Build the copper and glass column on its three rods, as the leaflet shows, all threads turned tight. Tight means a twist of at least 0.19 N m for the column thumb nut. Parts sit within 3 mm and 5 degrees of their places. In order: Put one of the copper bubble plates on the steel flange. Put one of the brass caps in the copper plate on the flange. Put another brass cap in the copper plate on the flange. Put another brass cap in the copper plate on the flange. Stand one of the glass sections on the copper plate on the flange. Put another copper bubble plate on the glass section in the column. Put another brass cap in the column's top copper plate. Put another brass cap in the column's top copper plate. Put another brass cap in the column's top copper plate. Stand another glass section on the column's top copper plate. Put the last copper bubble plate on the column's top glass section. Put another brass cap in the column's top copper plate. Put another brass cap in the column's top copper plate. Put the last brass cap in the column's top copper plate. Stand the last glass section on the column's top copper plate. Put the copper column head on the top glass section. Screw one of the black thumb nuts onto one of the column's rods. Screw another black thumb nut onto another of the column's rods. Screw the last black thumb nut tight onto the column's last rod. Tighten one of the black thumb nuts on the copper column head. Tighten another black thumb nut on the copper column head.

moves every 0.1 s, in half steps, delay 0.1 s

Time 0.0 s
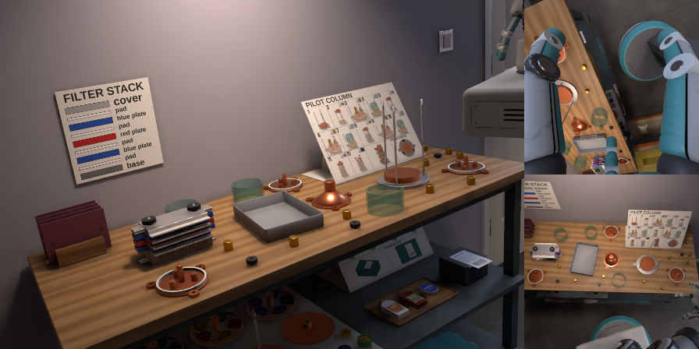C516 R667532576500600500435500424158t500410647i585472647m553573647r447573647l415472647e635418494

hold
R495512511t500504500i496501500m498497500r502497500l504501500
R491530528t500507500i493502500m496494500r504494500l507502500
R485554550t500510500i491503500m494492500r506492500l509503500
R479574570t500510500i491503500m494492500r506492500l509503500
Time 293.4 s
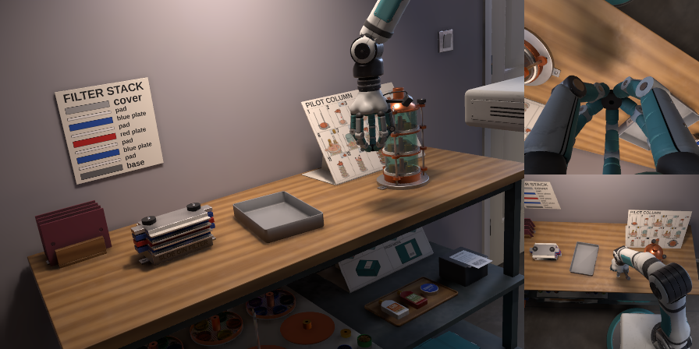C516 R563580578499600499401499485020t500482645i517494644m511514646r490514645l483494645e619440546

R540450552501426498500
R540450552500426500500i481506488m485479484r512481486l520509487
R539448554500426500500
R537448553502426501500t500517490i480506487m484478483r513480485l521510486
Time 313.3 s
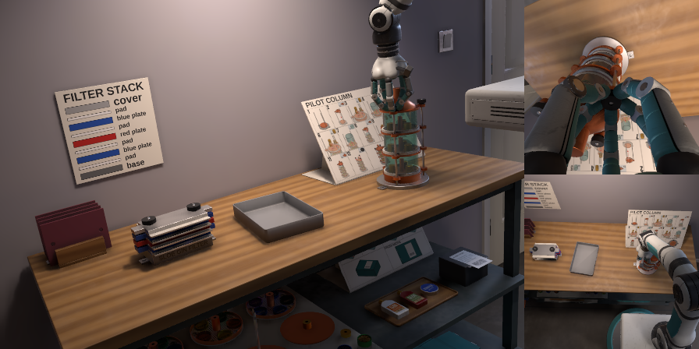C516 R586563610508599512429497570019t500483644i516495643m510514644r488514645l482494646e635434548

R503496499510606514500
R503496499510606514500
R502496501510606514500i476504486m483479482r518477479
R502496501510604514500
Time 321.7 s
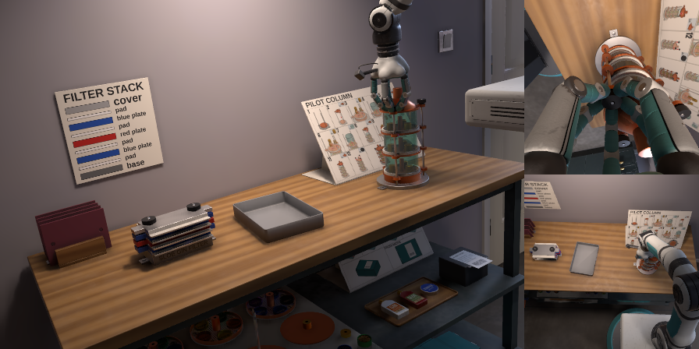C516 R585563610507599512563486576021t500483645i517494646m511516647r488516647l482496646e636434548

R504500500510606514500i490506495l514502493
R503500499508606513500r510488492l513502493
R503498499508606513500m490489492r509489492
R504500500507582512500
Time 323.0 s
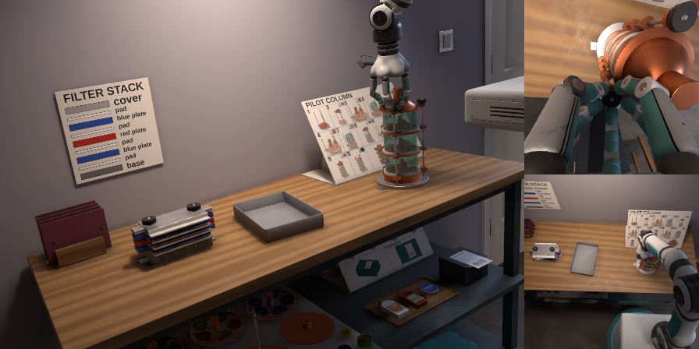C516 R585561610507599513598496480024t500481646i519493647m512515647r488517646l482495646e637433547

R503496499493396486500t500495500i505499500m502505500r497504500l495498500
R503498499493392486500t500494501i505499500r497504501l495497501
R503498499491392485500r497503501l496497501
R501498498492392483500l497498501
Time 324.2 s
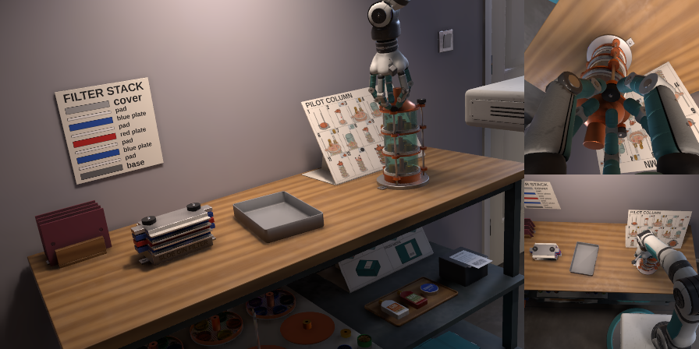C516 R585559610509598516444492582034t500475647i524492647m515520647r485520646l476492647e637433546

R501500498492392483500
R502498497492392483500
R504498498491392480500
R503498499491394480500
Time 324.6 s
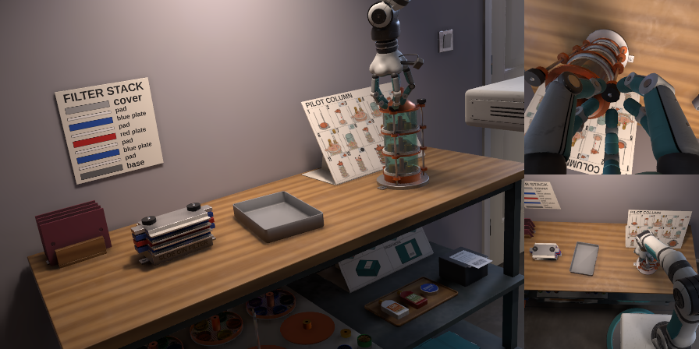C516 R585559610509598517402506518034t500475647i524492647m515520647r485520646l476492647e637433545

R503498499490394482500
R503498499490392482500
R503498499491392480500
R503498499491394480500
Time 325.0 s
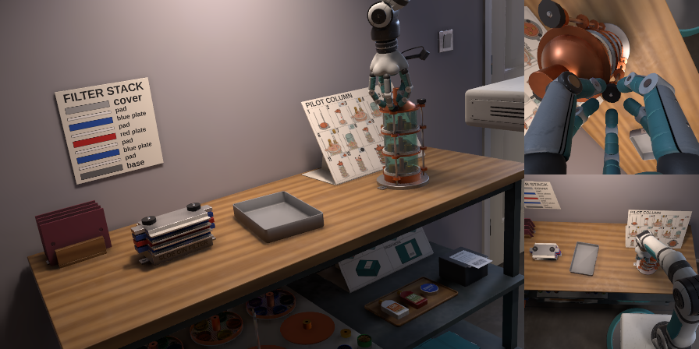C516 R585559610509598517421518442034t500475647i524492647m515520647r485520646l476492647e637433545

R504498498491394480500
R503502499490394482500
R504506500489396481500
R506512502489398481500
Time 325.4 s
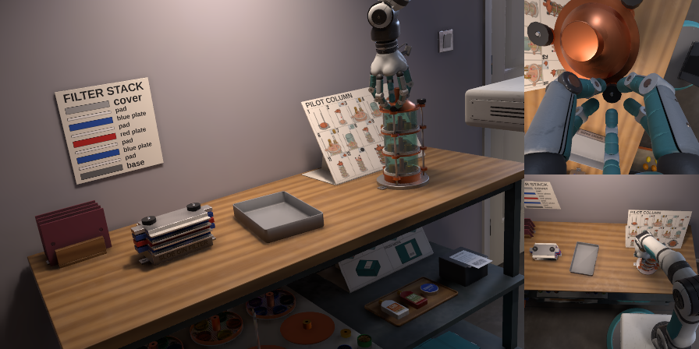C516 R585559610510598518489519403034t500475647i524492647m515520647r485520646l476492647e637433545

R505518503490396482500
R503514502493420486500
R504504500497464493500
hold
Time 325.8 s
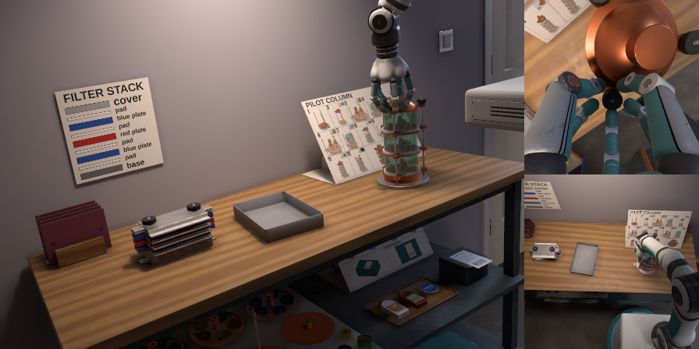C516 R585563610510598518557509418034t500475647i524492647m515520647r485520646l476492647e635434547

R504498498500500500500
Ri499500500
Rt500504500i496502500m498497500r502497500l504501500
Rt500505500i495502500m497496500l505502500
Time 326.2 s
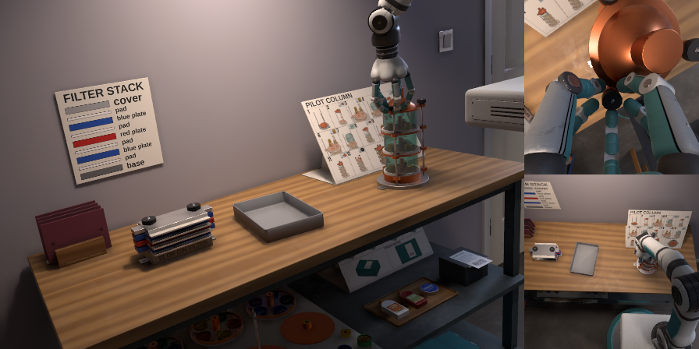C516 R586563610510598518560509420034t500475647i523492647m515520647r485520646l476492647e635434547

R503498499499504502500t500505500i495502500m497496500r503496500l505502500
R503498499497506505500t500505500i495502500m497496500r503496500l505502500
R504498500496534509500i499500499m497496500r503496500l504501500
R504498500499578516500t500506497i490503495m495493496r505493496l508503496
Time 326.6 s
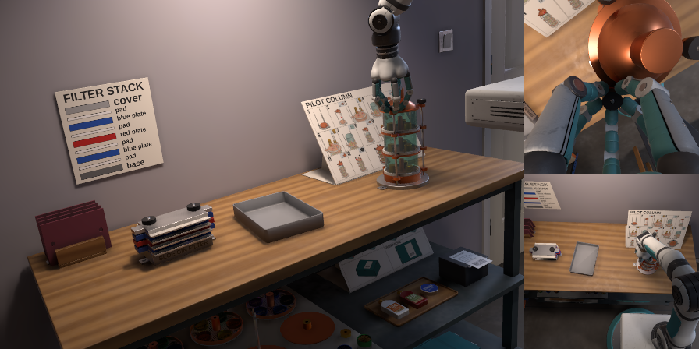C516 R585563610509598516556509417024t500480647i519494648m512516647r488517647l481494647e635434547

R504500500502604518500t500515491i478508486m487483487r512483487l520506487
R503498499506606516500t500517490i476509485m486482485r513481486l522507485
R503498499507604514500t500516490i477510485m486482486r513482486l522506485
R503498499507604514500t500517489i476511484m485481485r514481485l524506484
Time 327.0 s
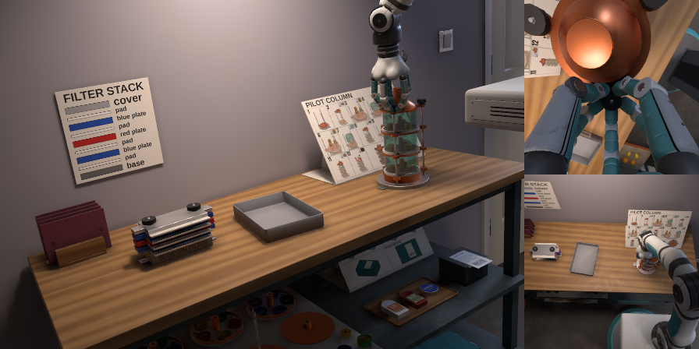C516 R586563610507599513485514402020t500482646i517493646m511514646r489515646l483495646e636434548

R503496499509606515500i477511484
R503496499510606514500t500518489m485481484r515480484l525506483
R501496498507604514500t500516490i479511485m486482486r514482485l524505484
R501496498507604514500t500519488i476512483m485480483r516479482l527506481
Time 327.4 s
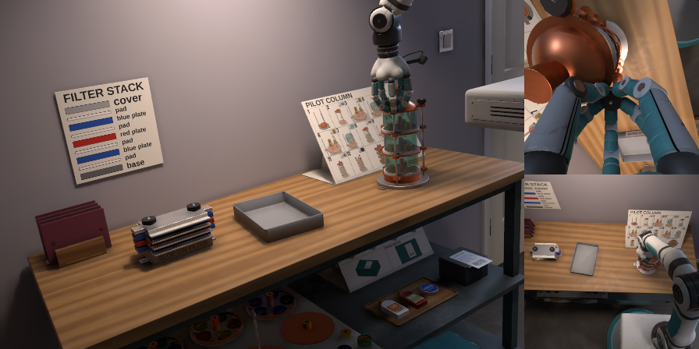C516 R586563610508599513419514443019t500482646i516493645m510514645r488514646l483495646e636434548

R502496501509604515500i476513483r517479482l528506480
R502496501510604514500t500520488i476513483m485479483r518478481l529506479
R503496499510604514500t500518489i478513485m486480485r517479482l527506481
R502496501510604514500t500516491i481512488m487482487r516481484l525505483
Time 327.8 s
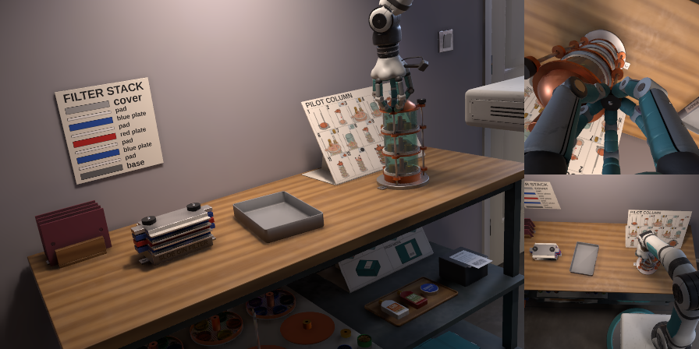C516 R586563610508599512401506516019t500483646i515493645m509514645r488515646l483495646e635434548

R502496501510604514500t500518489i478512485m486480484r517478481l528506480
R502496501510606514500t500520487i476512483m484477481r519476477l530507477
R502496501510606514500r519475477
R502496501510604514500i476512483m484476480r520474476l531507476
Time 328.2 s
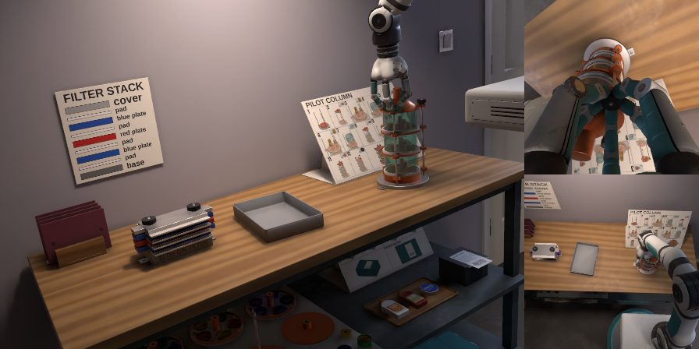C516 R586563610508599512442495581019t500483645i515494644m509515645r488515647l482495646e635434548

R502496501510604514500t499520487i475513482m484475479r521473474l533507475
R503496502510604514500m483474478l533507474
R503496502510604514500t499520487i474513482m482473477r522472473
R504496500511606512500t499520487i474513481m481473476r522472472l534506474
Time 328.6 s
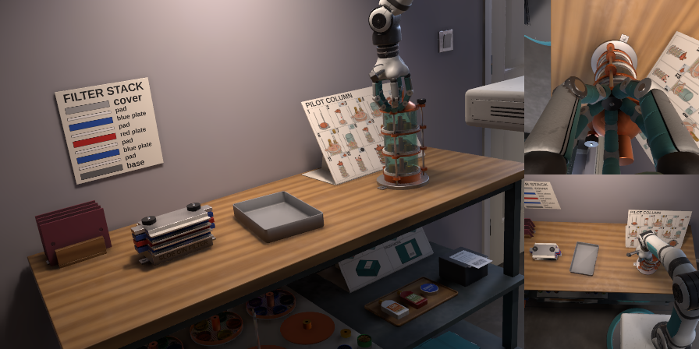C516 R585563610507599511515488598019t500484644i515494644m510515646r488515647l483496646e635434549

R503496502511606512500t499520487m481472474
R503496502510604514500
R504496500510604514500t499520488i473514480m479472474l533504475
R504496500508606513500
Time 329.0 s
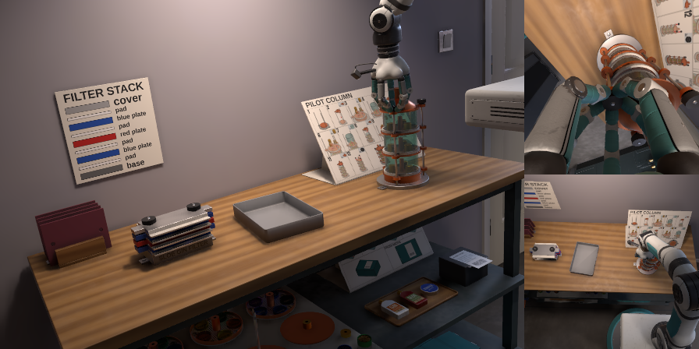C516 R585563610506599512580488558019t500484644i516493645m512514646r490516646l484497645e635434548

R503496502508606513500t499520487i472517478m477473473r520471472l533502475
R504496500510606511500t499520487m476474473r519471473l532501476
R504496500508592510500t499519488i473518479r518471474l532501478
R504496500506554506500
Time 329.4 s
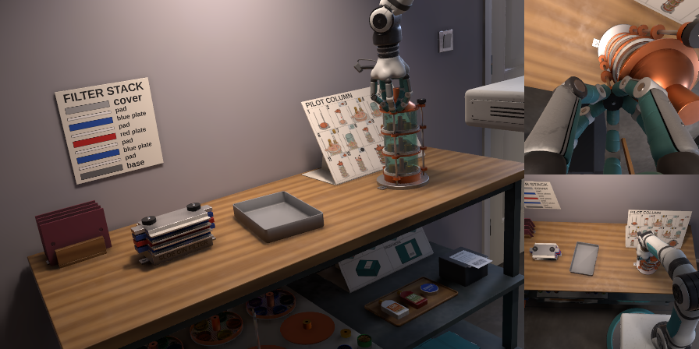C516 R585563610507599512599495485019t500484644i516492646m513514647r491516645l484498644e636434548

Rt499519488i473520478m475475473r517472475l531499478
hold
Rm474476474r516472476l531498479
Rt500513493i480512487m483482485r511480486l521502488
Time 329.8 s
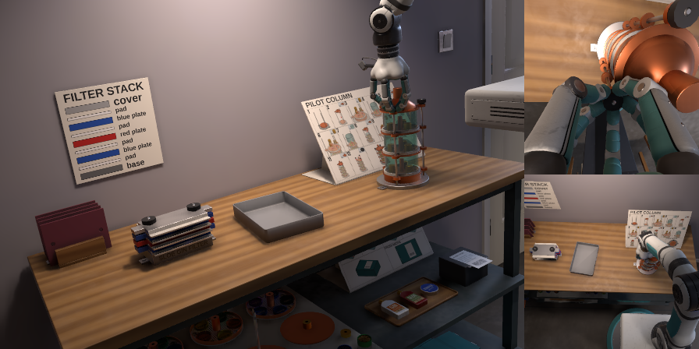C516 R585563610507599513596498471019t500484645i517492646m513514646r491516645l484498644e636434548

R504494500t500503498i495504497m495496497r503495497l505500497
Rt500499500i501500500m501500500r500501500l500499500
R504494500l500499500
R503490499498496499500t500500499m500500499r500500499l500499499
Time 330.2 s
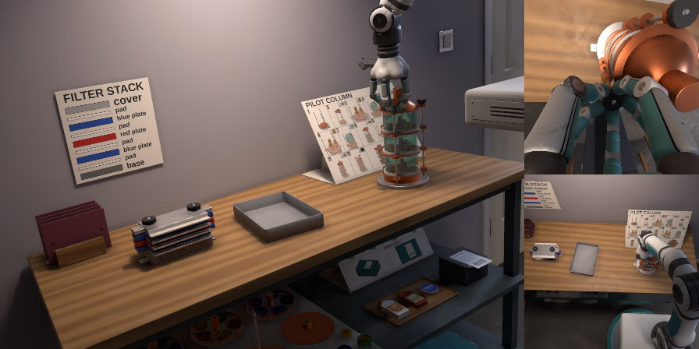C516 R585563610507599513595497470023t500482645i518491647m514515647r490518646l482498645e636434548

R504484498499486497500t500500499i501501499m500501499r500500499
R502480497498468496500t500497499i503500499m502503499r498502499l498499499
R502482497495434492500t500496500i504499500m502503500
R504490498494406487500i505499501m502504501l497498501
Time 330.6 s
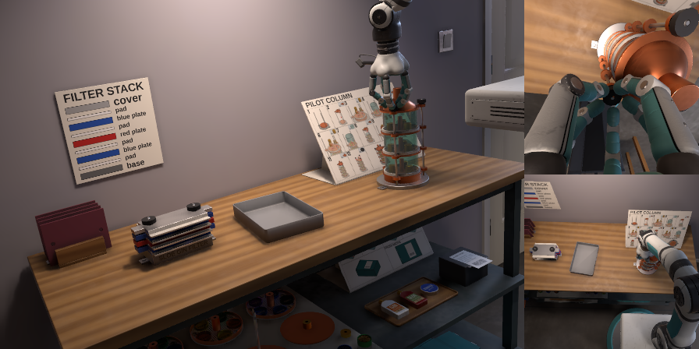C516 R585560610507599513599495488027t500480644i520492646m515516646r489519645l481497644e637433547

R504496498493394486500t500497501m500503500r498501501l497497501
R501498498493394486500t500498501i502501500r497501501l497497501
R503498499493394486500t500498502l497497502
R503498499493394486500t500498501m499501500r498501501l498498501
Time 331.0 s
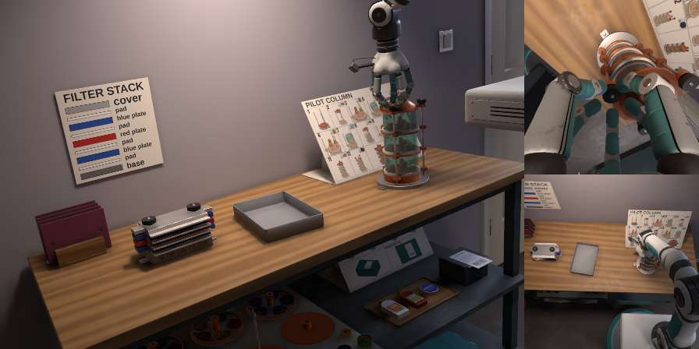C516 R585559610507599513578486561033t500476646i524491647m516520646r487520646l477494645e637433546

R504498500493394486500
R503498499493394486500
R504498498491394485500
R503498499491394485500
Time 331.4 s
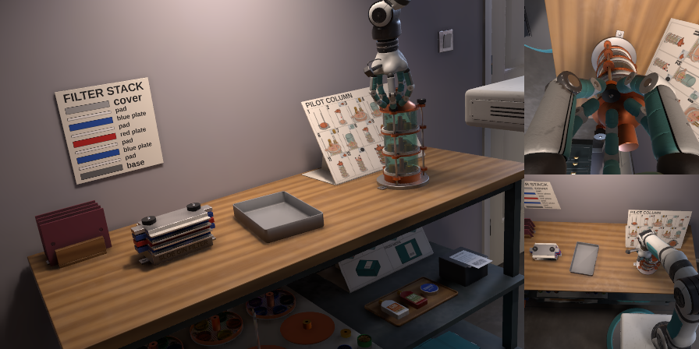C516 R585559610507599514510486598035t500475646i524492646m515520646r485521646l476492646e637433546

R503498499493394486500
R503498499493392486500
R504500498493392486500
R504504500491394485500
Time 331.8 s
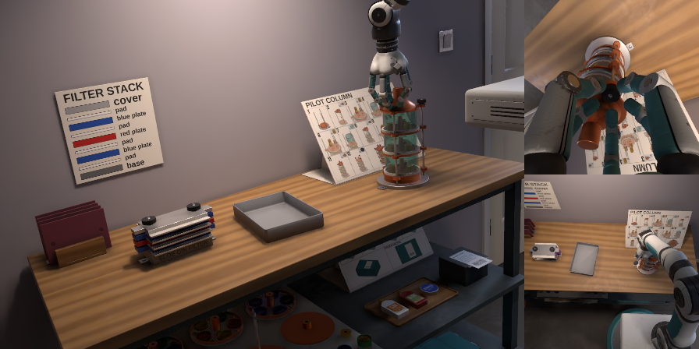C516 R585559610508599514435494576035t500475646i524492646m515521646r485521646l476492646e637433546

R504506500491394485500
R503512502493394486500
R504516500493394486500
R504512500495422490500
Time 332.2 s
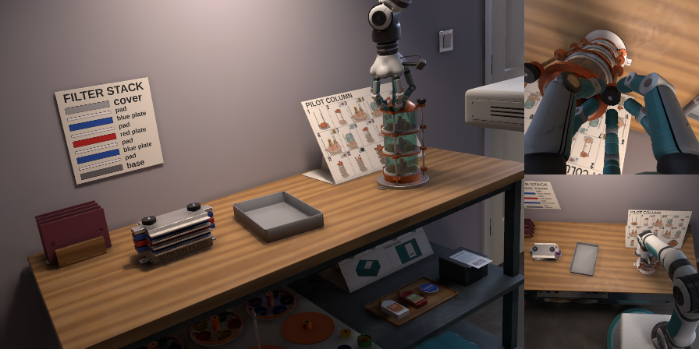C516 R585562610508599514401507507035t500475646i524492646m515521646r485521646l476492646e636433547

R504504500498464496500
hold
hold
R503498499500500500500
Rt500503500i497501500m498497500r502497500l503501500
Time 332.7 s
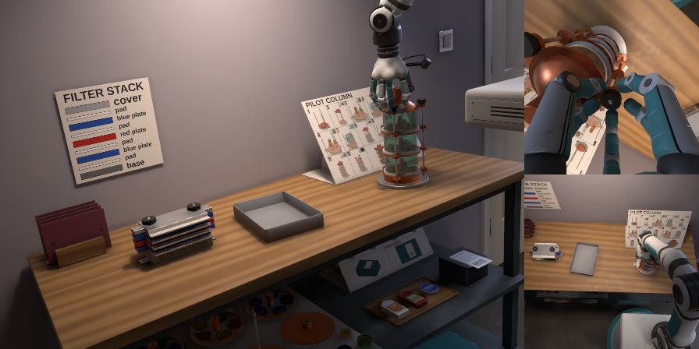C516 R586563610507599514402510482035t500475646i524492646m515521646r485521646l476492646e636434548

Rt500504500i496502500r502496500l504501500
R503498499500502500500t500504500i496502500m497496500r503496500
Rt500504500i496502500m497496500r503496500l504501500
Rt500504500i495501500m497496500r503496500l504501500
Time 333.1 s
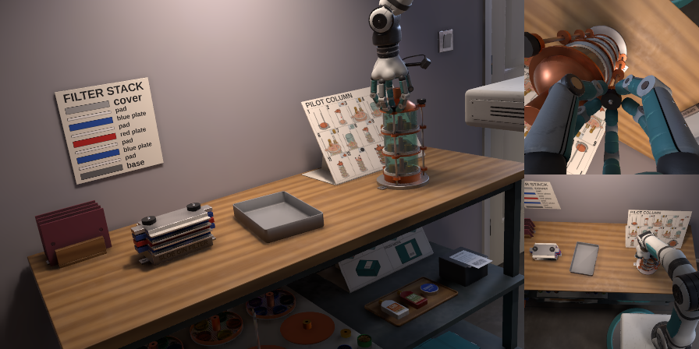C516 R586563610508599514402510482027t500479646i520494647m512517647r488517647l480493646e635434548

R503498499499506502500t500499500i496501500m499499500l504501500
R503498499501530506500t500510494i486504492m491488492r508488492l513505492
R503498499503556509500t500521487i474509481m483477481r516478481l526509481
R503498499505568510500t500525484i468512474m480473475r519473475l532509475
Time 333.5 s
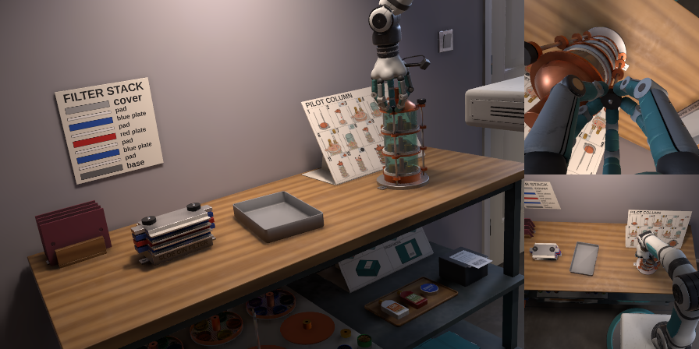C516 R585563610507599513400508497021t500480646i517493646m511514646r491515646l482495646e635434548

R503496499505572510500t500525484i469514474m479474475r517471475l533507475
R503496499505574510500t500525484i469517473m477475474r514469474l534504474
R503494499505574510500t500525483i470520473m475476474r511467474l535500474
R503494499506574509500i472523474m473479475r508466475l535495475
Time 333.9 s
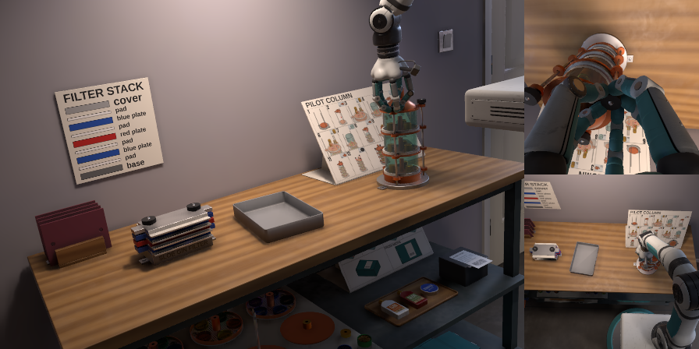C516 R586563611507599513413500548018t500482645i513488644m515509644r498517644l483502644e635434548

R501494498506572509500t500524484i473524474m472480475r506466475l535493475
R501494498506568509500i474525474m472481475r505465475l535491475
R503494499505562510500i475526474m472481475r504464475l536490475
R501494498506560509500i475527474m471481475l536489474
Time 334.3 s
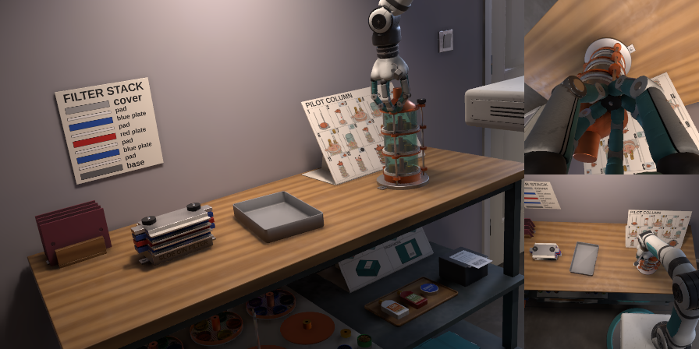C516 R586563611508599512447494585018t500483645i513488644m514509645r498517644l483501644e635434548

R501494498506560509500i475528474r503463474l536488474
R503494499506560509500
R503494499506560509500t501523484i475528474m472480474r505462472l538489473
R503494499506560509500t501523484i475529473r504461471l538488472
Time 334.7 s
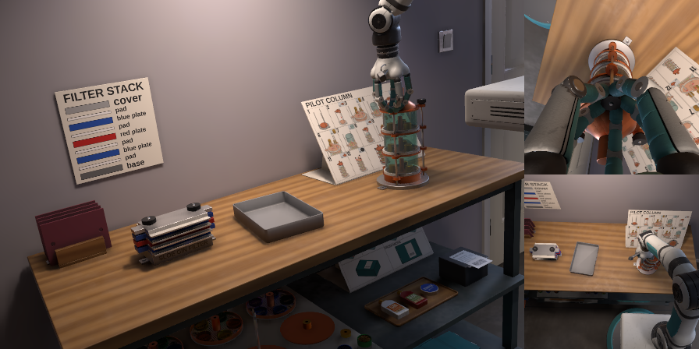C516 R586563611508599512487489599018t500483645i513489644m512511645r496517645l482499645e635434548

R504494498506562509500t501523484i476530473m471480474l538487472
R504494498506562509500t501524484i475531472m470480473r504459470l539487471
R503494499506562509500t501524483i474531470m470479471r504458468l540486470
R503494499506562509500
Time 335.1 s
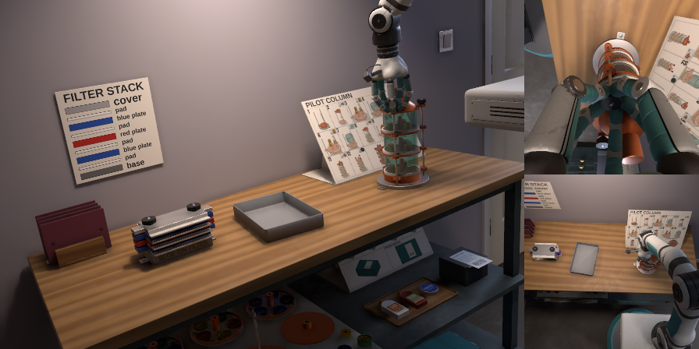C516 R585563610507599512530487595018t500483644i514491645m511512645r495517646l482499645e635434548

R504494498507558507500t501524483i474532470m470478470r504457467l540485470
R503494499507540504500t501524484r502456466l540481470
Rt501524484m466480470r503455465l540478470
Rt501524484m464481469r510461467l539477471
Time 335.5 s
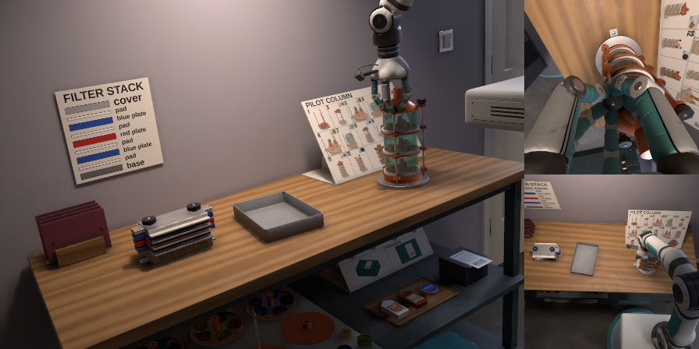C516 R586563610507599512557486581019t500484644i513488644m515510645r489514646l484502643e635434548

Rt501524484m463482468
Rt501518489i474526474m469483476r511468475l535487476
Rt500507497i491507495m491493495r504488494l513495495
R502492501t500499500i500500501m500500501r499500500l499500500
R500492500i501501500m500501500r499500500
R500492500t500500499
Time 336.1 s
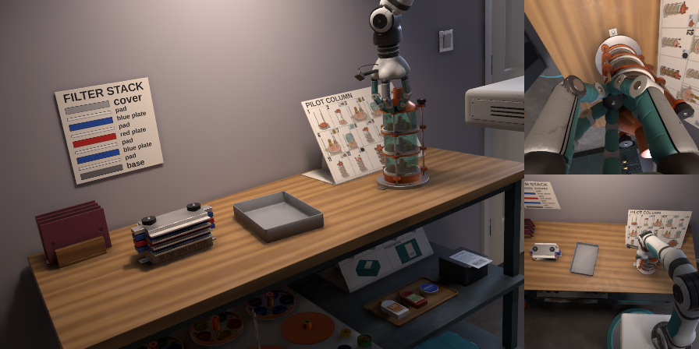C516 R586563610507599513558485580021t500482645i513486645m517510646r490515647l483503644e635434548

R500486500t500500499i501501499m499501499r499499499l500499499
R501480498t500498499i503500499m501503499r498501499l499498499
R500468496i503500499l499497498
R502462494500498500500t500498500i504500500m501504500r498502499l499497500
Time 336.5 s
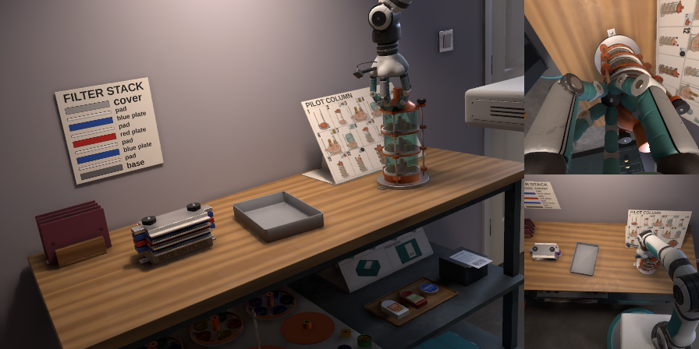C516 R585561610507599513559485579024t500480644i515487645m517511646r487516647l480502644e636433547

R502460501497482498500t500498501i505503501m500505501r498503500l497495502
R503460509493462496500t500497502i506504502m498506501l497494503
R504460519488440492500i505504502r499502501l497494503
R503458525487424491500m498503501
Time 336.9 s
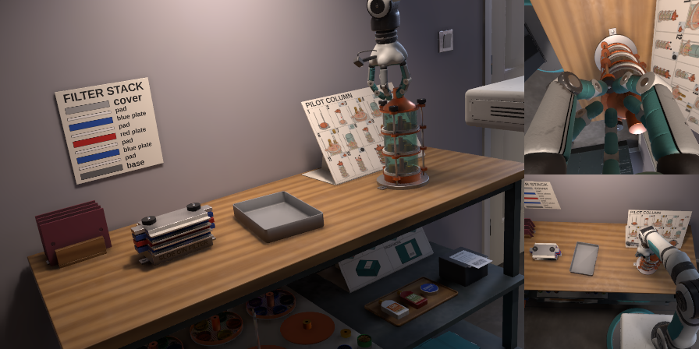C516 R585553611507599512548486587031t500477645i520489645m517517646r485519646l478497645e639432544

R501462527487414491500t500499501
R501468527484410492500i501501500r500501500l499499500
R502476530484408492500m500501500
R502482530484408495500
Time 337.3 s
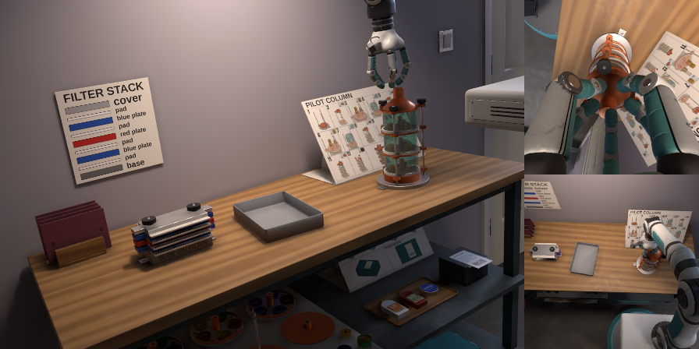C516 R585545616508600506488495599034t500475647i523492646m515520647r485520647l476493646e639432547

R503488528483406496500l500499500
R503492528484406499500
R503498528484408499500
R502502530483406501500
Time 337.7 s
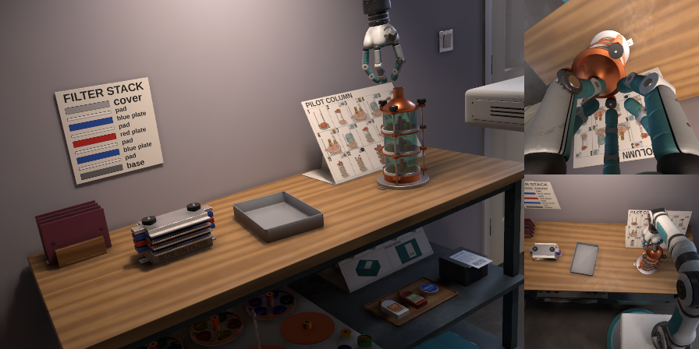C516 R585542623509600499427507568035t500475647i524492646m515521647r485521647l476492646e637435552

R502508530482404502500
R502512530482404505500
R502514530484404506500
R502518530483402508500
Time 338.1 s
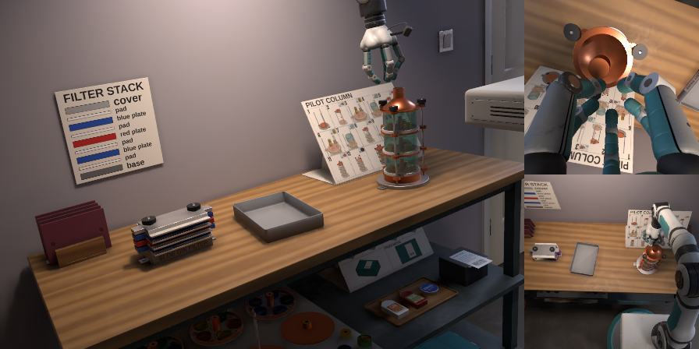C516 R584544629510599493401510504035t500475647i524492646m515521647r485521647l476492646e634439559

R502522530482402510500
R502524530481404511500
R502526530481406511500
R503526528482408512500
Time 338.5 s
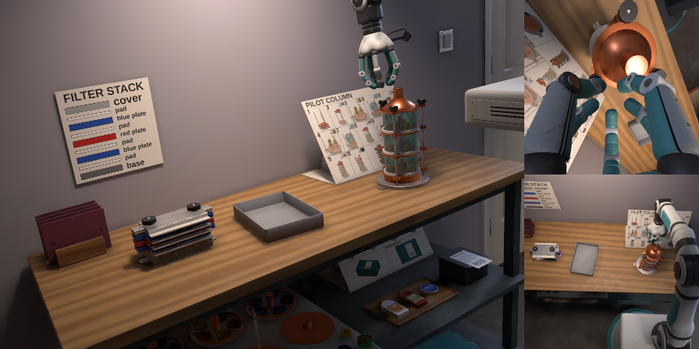C516 R584549636511599486423500437035t500475647i524492646m515521647r485521647l476492646e630445567

R503528525484414514500
R504532517488436511500
R505540508493464507500
R506538499498486503500
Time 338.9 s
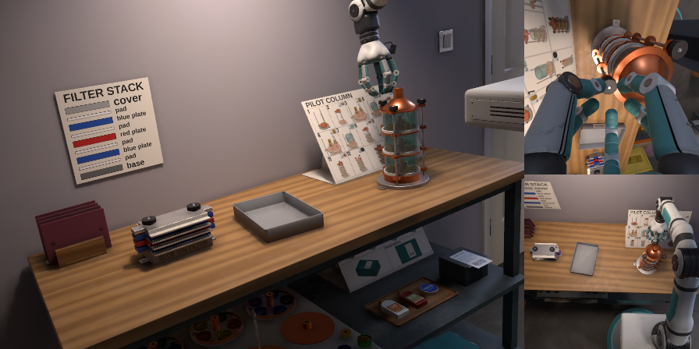C516 R584555641512597481473485405035t500475647i524492646m515521647r485521647l476492646e627451575

R507534493
R504520493
R502506497
hold
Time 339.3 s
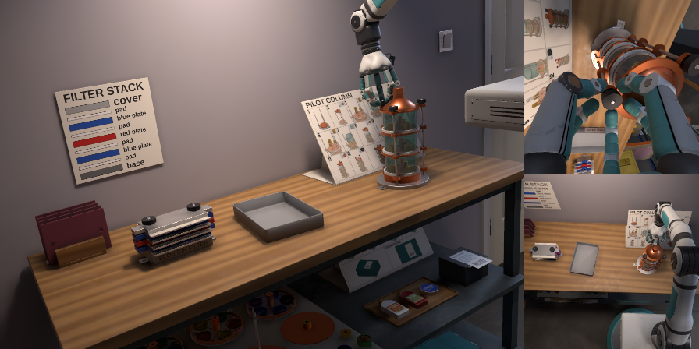C516 R585563640512597481479484404034t500475647i524492646m515520647r485521647l476492646e626453577

hold
Rt500503500i498501500m498498500r502498500l502501500
Rt500505500i496502500m497496500r503496500l504501500
Rt500505500m497496500
Rt500505500i495501500m497496500r503496500l504501500
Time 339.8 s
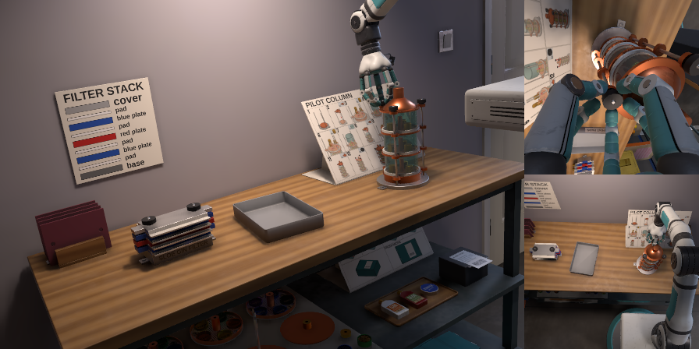C516 R585563640512597481479484404028t500479647i522493647m513518647r487518647l478493646e626453577

R504498498503502502500t500501500i495501500m497496500r503496500l504502500
R504498498508508503500m500499500l504502500
R505498496512536500500t500507497i493502496m495493496r505494496l506502497
R504498498515568495500t500518491i480507487m487482487r513483487l519506488
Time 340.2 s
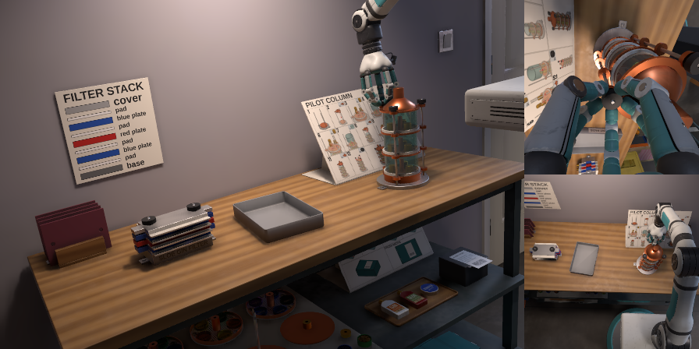C516 R585563640510598484473487404024t500480647i519493647m512516647r489516647l482494647e627452576

R503498499513586492500t500518490i478509485m485481485r513481485l521506486
R503498499509592489500t500515492i482510488m486485488r510482488l519502489
R503496499508592488500t500515491i482513487m484485487r509481488l519500489
R503496499508592488500t500517490i480514486m482484486r510480487l521500488
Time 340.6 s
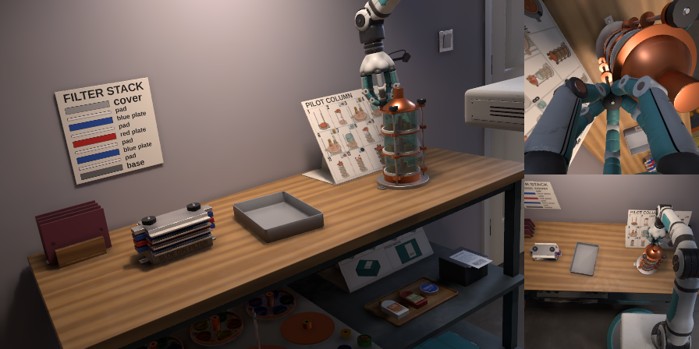C516 R585563640508599487421498438019t500482646i516491646m513513646r491515646l483497645e628450574

R503496499508592488500t500518489i479515484m481483484r511478485l523500486
R504496498508592488500i479516484m481484485r510479485l522499486
R503496499508592488500i480516485r510479486l522499487
R503496499509594487500i480516484m482485486
